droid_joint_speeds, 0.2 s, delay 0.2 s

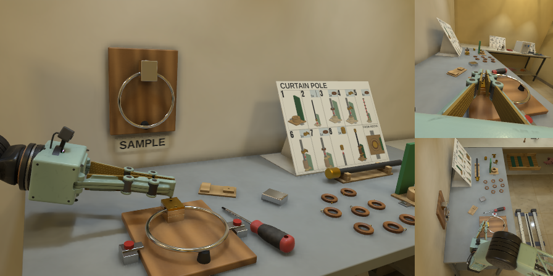R joints 21 73 97 -96 78 -11, 663 -602 84, -23 -96 -18, -97 23 1, 8. Torso joints 182. Camera 44 -387 383, 86 -43 -28, -43 -90 6

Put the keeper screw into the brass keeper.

[0.00, 0.04, 0.00, -0.05, 0.02, 0.08, 1.00, 0.000]
